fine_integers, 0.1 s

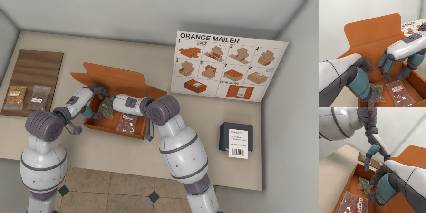R 787 2 994, 9 26 -96, 27 92 27, 25, tips 21 35 153, 30 80 155, 5 81 155. L 790 89 1009, 11 -36 -93, -99 5 -13, 60, tips 22 -28 153, 30 -116 155, 5 -100 154. Base. Camera 533 -183 1895, 31 4 -95, 12 -99 0
78712,247,99377,4443,30245,4162,2494,2146,3528,15307,3011,8042,15462,532,8081,15455,78989,8948,100872,19981,-21440,5074,6006,2247,-2761,15300,2986,-11619,15458,531,-9997,15444,0,0,0

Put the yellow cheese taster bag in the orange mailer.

78658,-73,99675,4144,30216,4066,2520,2146,3428,15307,3008,8097,15483,535,8089,15452,78940,9361,100966,20024,-21493,4978,6208,2247,-2162,15300,2986,-11019,15458,530,-10097,15444,2,-3,0
